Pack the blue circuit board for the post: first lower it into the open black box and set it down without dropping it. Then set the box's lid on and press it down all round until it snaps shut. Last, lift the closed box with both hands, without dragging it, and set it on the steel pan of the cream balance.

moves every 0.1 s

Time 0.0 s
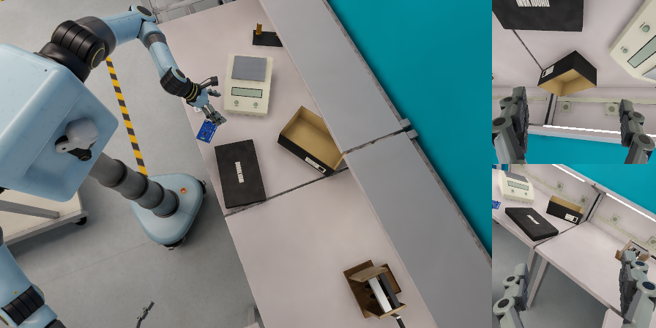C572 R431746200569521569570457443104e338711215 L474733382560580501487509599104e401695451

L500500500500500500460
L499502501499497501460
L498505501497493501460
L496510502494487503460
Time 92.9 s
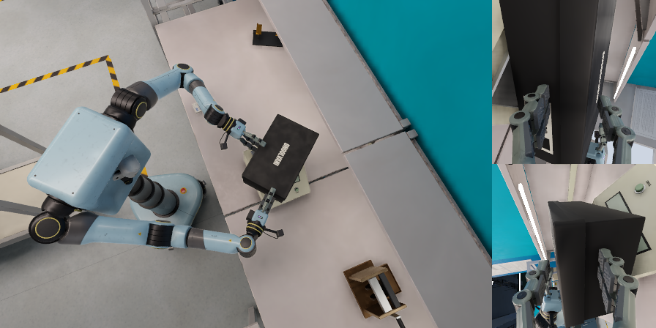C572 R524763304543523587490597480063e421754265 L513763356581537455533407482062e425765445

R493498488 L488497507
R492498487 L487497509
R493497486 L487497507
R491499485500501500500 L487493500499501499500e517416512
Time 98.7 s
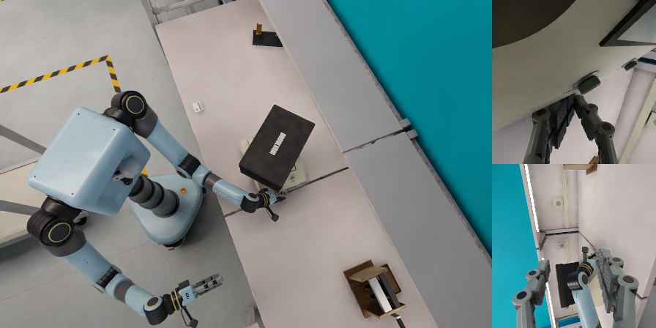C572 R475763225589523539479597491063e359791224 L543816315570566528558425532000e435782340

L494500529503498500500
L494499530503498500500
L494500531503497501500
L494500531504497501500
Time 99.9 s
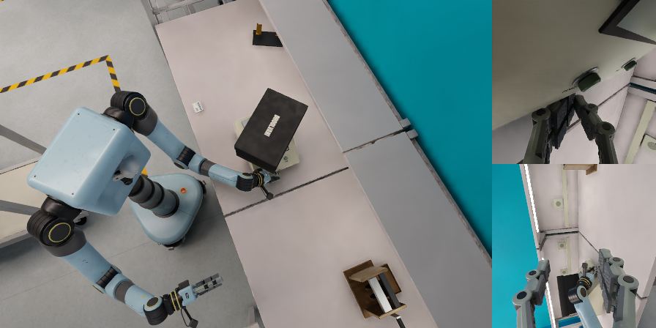C572 R475763225589523539479597491063e359791224 L536816339568566532558425531000e427794355

L492498529
L492498529503498500500
L491498528504497500500
L491498528
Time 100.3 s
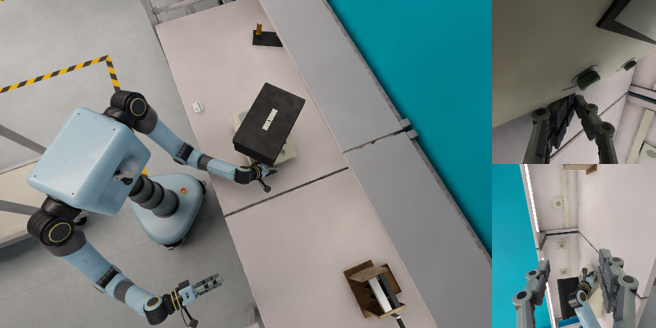C572 R475763226589523539479597491063e359791224 L533816348567566534559425530000e424796361

L491498528503498501500
L492498528503498501500
L492498526
L493498521
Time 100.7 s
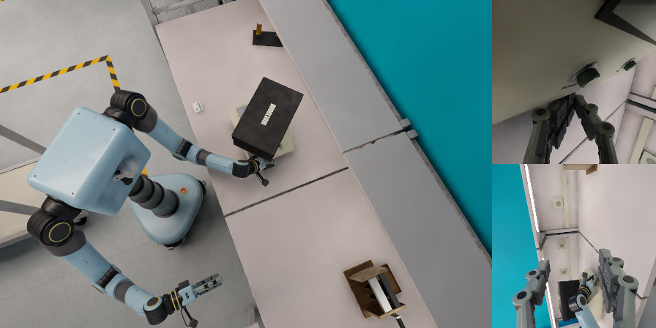C572 R475763226589523539479597491063e359791224 L531817355566567535559425530000e422799367

L494497517503498500500
hold
hold
hold
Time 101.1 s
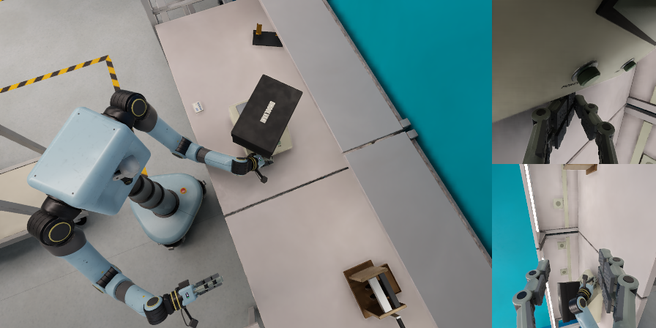C572 R475763226589523539479597491063e359791224 L529817359565566537559425530000e421799369

L499497505
hold
R499499501 L500497503501500499500
L501497502501502499500
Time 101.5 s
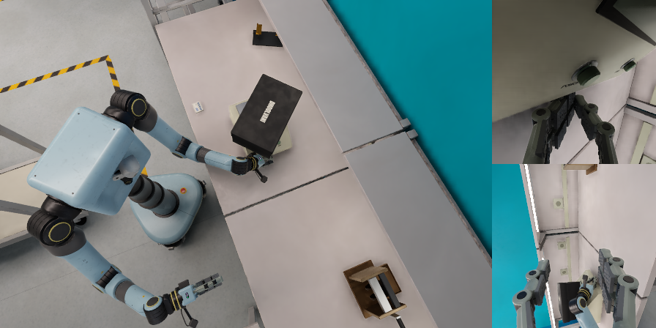C572 R475763226589523539479597491063e359791224 L529817360565566537559425530000e421799369

L502496500500504499500
L504496498499507498500
L505496496499510497500
L506496495499511497500
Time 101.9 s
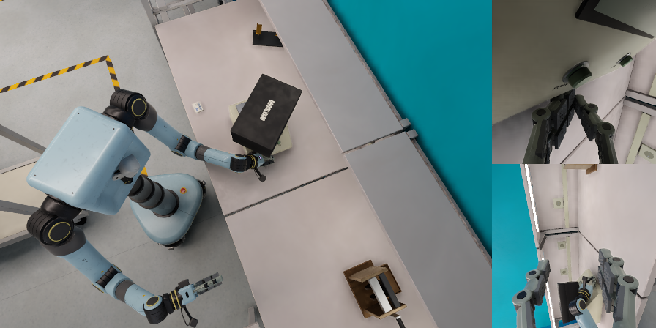C572 R475763226589523539479597491063e359791225 L530815359570565530560424525000e420800372

R499499499 L506495494498511497500
R500499500 L505495495498511497500
L503495496498511497500
R500500501 L503495496498511497500
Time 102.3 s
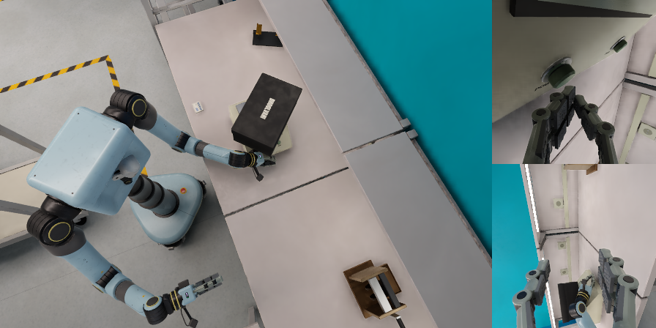C572 R475763226589523539479597491063e359791224 L532814357576562518560422518000e419801378

L503495495497511497500
L503495494497511497500
L502495494497511497500
L501496494497511497500
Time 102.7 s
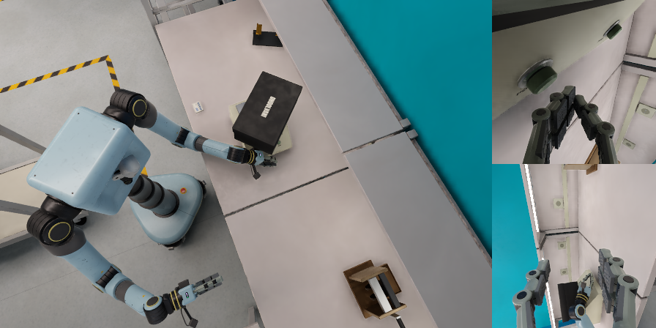C572 R475763226589523539479597491063e359791224 L534812354581559503558420512000e418801384

L500496494497512498500
L500496494497512498500
L500496494497511498500
L500497494497510498500
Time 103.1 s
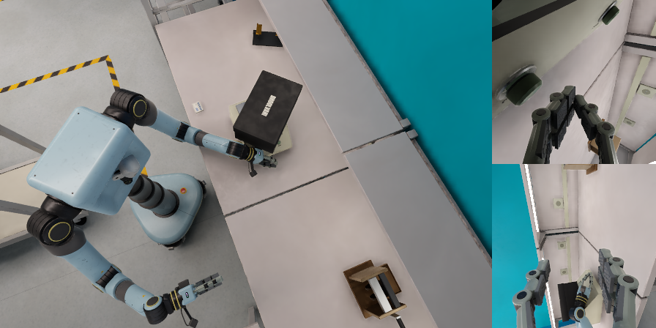C572 R475763226589523539479597491063e359791224 L534810352582556488557418506000e418801391

L500497495497509498500
L499498496498507499500
L499499498499504499500
hold
